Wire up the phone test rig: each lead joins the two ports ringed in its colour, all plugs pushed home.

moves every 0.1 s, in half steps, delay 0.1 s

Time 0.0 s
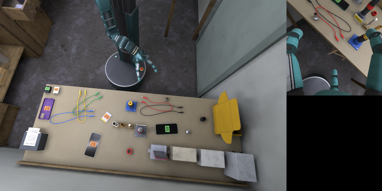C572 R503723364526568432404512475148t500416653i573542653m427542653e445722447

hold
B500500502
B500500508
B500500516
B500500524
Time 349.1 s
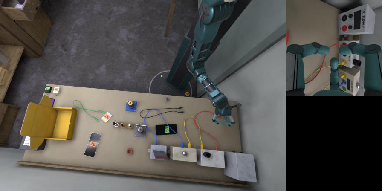C572 R633734278531566432446454430024t500480636i518510636m483510636e583698366

R509524532520470509500
R509526532520470509500
R509528534518470509500
R511532538518470509500
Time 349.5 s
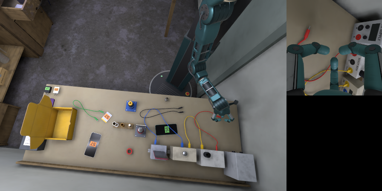C572 R635740286540577450466462414024t500480636i518510636m483510636e585697361

R511534538518470509500
R511538536516474507500
R511540528512480506500
R509536516
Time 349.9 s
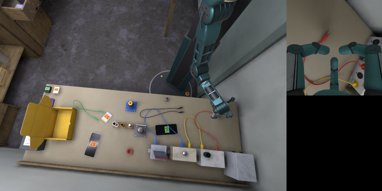C572 R637748294543585469488472405024t500480636i518510636m483510636e587695357

R506526504502498502500
R502514500
R500504500500500500500
hold
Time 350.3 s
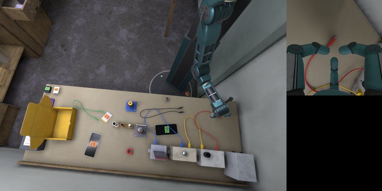C572 R639754296543587474493474404024t500480636i518510636m483510636e588695356

hold
R504508496500498500500
R508518494500496500500
R516530489500494500500
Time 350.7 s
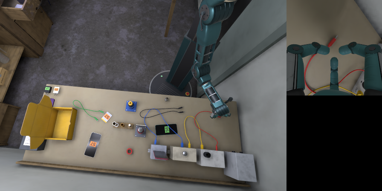C572 R639755296543586474494474404024t500480636i518510636m483510636e589694355

R522540487500492500500
R520538489500492500500
R516530493500494500500
R508522496
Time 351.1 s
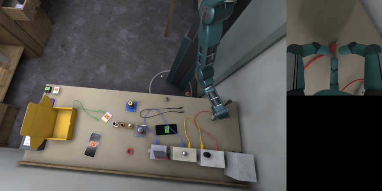C572 R643763294545587477499475403024t500480636i518510636m483510636e592691349

R504518498
R502516498
R500514500
R500508500
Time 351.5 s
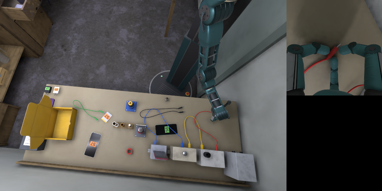C572 R644767293545586477500475403024t500480636i518510636m483510636e594690346

R500506500
hold
Rt500499501m499501501
Rt500502501i498499500m502499501
Rt500505501i496498500m504498501
Ri496498500
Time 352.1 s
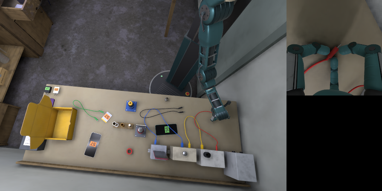C572 R644767293545587477500475403023t500480636i517510636m483510636e594689346

Rt500504500i496498500m504498500
Rt500504500i496498500m504497500
Rt500504500i496498500m504498500
Rt500499500i496498500m499500500
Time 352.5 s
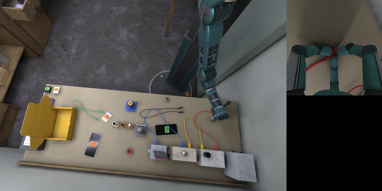C572 R644767293544587477500474403012t500486637i513507636m487507637e594689346

Ri496498500
Ri496498500m500500499
Rt500501500i500500501
Rt500503498i498499499m503498498
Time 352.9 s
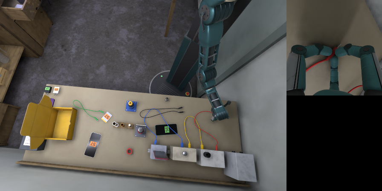C572 R645767293545586477500474403011t500485637i510506636m487508637e594689346

Rt500504498i497498498m505497497
R498504502
R498498502
R498490502t500504497m505497497
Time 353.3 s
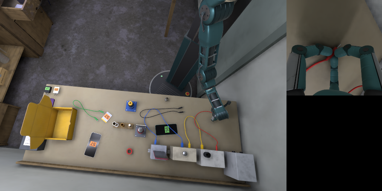C572 R645767293545586477500474403008t500486637i508505634m488507636e594689346

R498478500i500500501m504497497
R500472500t500503498i502501502m503498498
R500472502
R500476502
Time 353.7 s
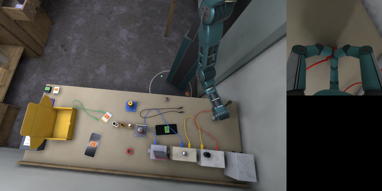C572 R644763293545587477500475403008t500486637i507504634m488507636e593690348

R500486500
hold
hold
hold
hold
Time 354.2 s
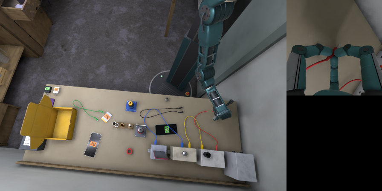C572 R644760293545587477500475403009t500486637i509505635m488507636e593691349

R500498498500502498500t500504497i498499499m504497497
R500494496500508496500t500505496i497498498m505496496
R500488492500516492500m505496496
R500482488498522490500i499499500m505496496
R501478484498528486500m505496496
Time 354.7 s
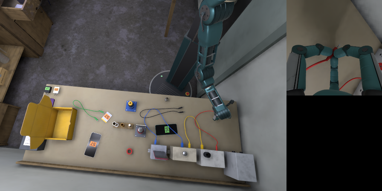C572 R644759292546585474493475404007t500486636i507504633m488507636e591692350

R501476484497532484500i501500501m506495495
R501476480495534484500m505495495
R503480478495534484500m505495495
R505484476497534484500m505495496
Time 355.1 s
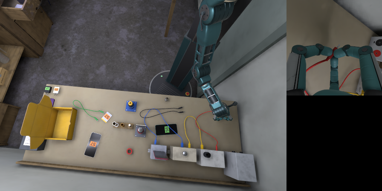C572 R645753288547579462469475408007t500486636i507504634m488507636e588694355

R505488472499534484500i500499501m505495496
R503490470500534486500m505495496
R503494470500534486500m505495495
R505496470499534484500m505495495
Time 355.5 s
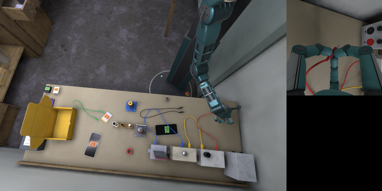C572 R646750282544574449444479420007t500486636i507504634m488507636e587696358

R507498470499534484500i500499500m505495495
R507500470499534484500i500499500m505495495
R505500470500534486500m505495495
R505502470500536486500i500499500m505494495
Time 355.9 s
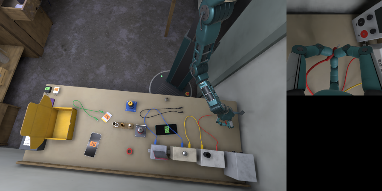C572 R647750275538569439423487437007t500486636i507504635m488507636e587696359

R505500470499534484500i500499500m505494495
R505500470499534484500t500506496i500499500m505494495
R505500470500532486500i500499501m505494496
R505500474500528488500i501499501m505494496
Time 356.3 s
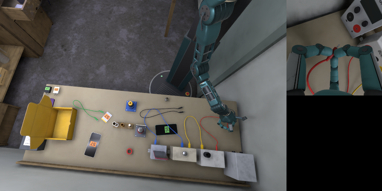C572 R648750268529566430409496459007t500486636i507504635m488507636e588696359

R503500478500524490500m505494496
R504500486500516494500i500499500m505494495
R502500492500510496500t500505496i500499500m505494495
Ri500499500m506494495
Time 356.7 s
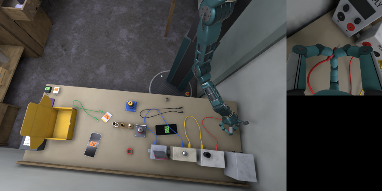C572 R648750263521564426403503476008t500487636i508504635m488507636e590695358

Ri500499500m505494495
Ri500499500m505494495
Ri500499500m505494495
Ri500499500m505494495
Rm505494495
Rm505494495
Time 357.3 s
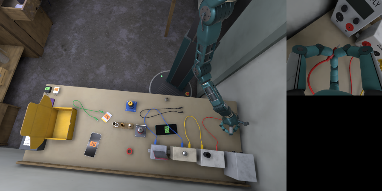C572 R648750263520564426403504478008t500487636i508505635m488507636e591695358

Rm505494495e500508502
R500498500i500499500m506494494e498514504
Rm506494494e498520504
Rm505494495e498522506
Rm505494495e496528506
